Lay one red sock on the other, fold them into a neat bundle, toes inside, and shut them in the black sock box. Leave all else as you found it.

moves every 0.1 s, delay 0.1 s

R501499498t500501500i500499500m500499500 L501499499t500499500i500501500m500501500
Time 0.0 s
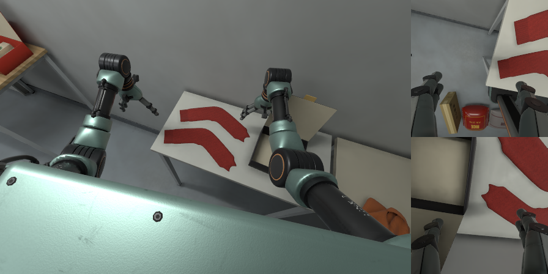C562 R562666360500600500402500522126t500425646i512574647m488574647e556605280 L430656365500600500598500478126t500575645i512426647m488426647e418614288 E512562

R501498498500501500500t500509500i500491500m500491500 L504499499500499500500t500491500i500509500m500509500
R502497496500502500500t500512500i500488500m500488500 L509499500500498500500t500488500i500512500m500512500
R504496494500504500500t500511499i500489499m500489499 L519500501500496500500t500489500i500511500m500511500
R506495491500507500500t500508499i500490499m500490499 L529501502500494500500t500492500i500511500m500511500
R508493488500509500500t500506500i500489500m500489500 L539501503500492500500t500494500i500511500m500511500
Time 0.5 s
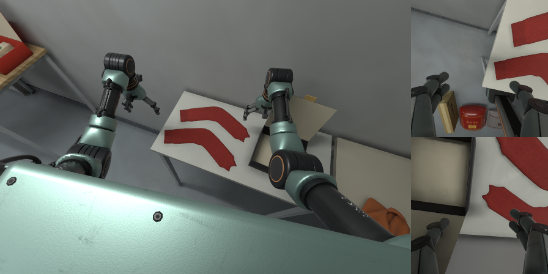C562 R563665359500600500403500526105t500438646i512560647m488560647e556606279 L435656366500600500598500482106t500562646i512439647m488439647e422615289 E512562

R509491486500511500500t500506500i500488500m500488500 L546502503501490500500t500494500i500511500m500511500
R510490486500512500500t500506500i500488500m500488500 L550502504501489501500t500494500i500511500m500511500
R509491486500512500500t500507500i500488500m500488500 L550502504500489501500t500493500i500511500m500511500
R509491486500511500500t500508500i500488500m500488500 L549502504500490500500t500492500i500511500m500511500
R508491486500512500500t500509500i500488500m500488500 L549503505500490500500t500492500i500511500m500511500
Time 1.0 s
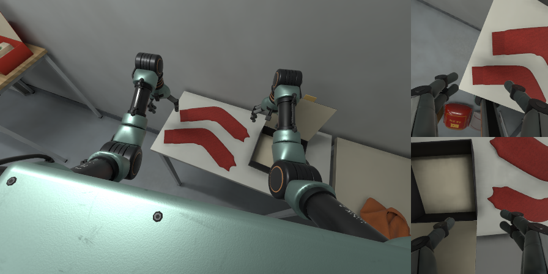C562 R567661352500600500411500545078t500448646i512543647m488543647e556610274 L459658368500600500600500500080t500553646i512456647m488456647e442617292 E512562

R508491486500512500500t500509500i500488500m500488500 L549502505501489500500t500491500i500512500m500512500
R509490486500512500500t500509500i500488500m500488500 L549502504501489500500t500491500i500512500m500512500
R509491486500511500500t500509500i500488500m500488500 L547502504501490500500t500491500i500512500m500512500
R507492488500509500500t500512500i500490500m500490500 L540502503500491500500t500489500i500512500m500512500
R505494491500507500500t500512500i500495500m500495500 L530501502500493500500t500488500i500506500m500506500
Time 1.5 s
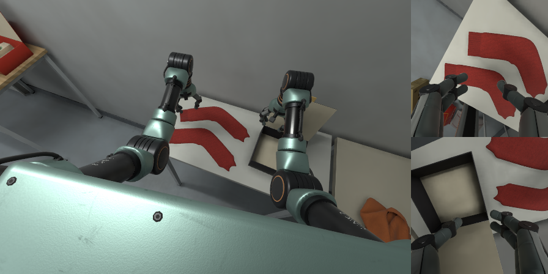C562 R571657346500600500422500562046t500462646i512525647m488525647e557614269 L483660371499600500598500518049t500539646i512473647m488473647e461613294 E512562

R503495494500505500500t500512500i500497500m500497500 L521500501500495500500t500487500i500505500m500505500
R501497496500503500500t500506500i500499500m500499500 L511500501t500490499i500501499m500501499
R500498497t500506498i500493498m500493498 Lt500493498i500508498m500508498
Rt500504500i500499500m500499500 L500499499501500499500t500495500i500501500m500501500
Rt500506499i500497499m500497499 L499499498t500494498i500504499m500504499
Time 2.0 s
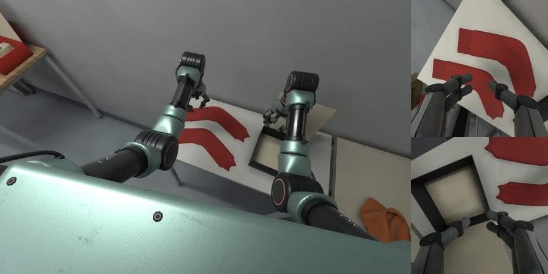C562 R573655344500600501426500567026t500475645i512518646m488518646e558616267 L491660372499600500597501524025t500524645i512482646m488482646e468609296 E512562

Rt500512497i500492498m500492498 Lt500488497i500508498m500508498
Rt500501500i500499500m500499500 Lt500500501i500498501m500498501
Ri500504501m500504501 Lt500503502i500496501m500496501
hold
R499498498t500498501 L499498499
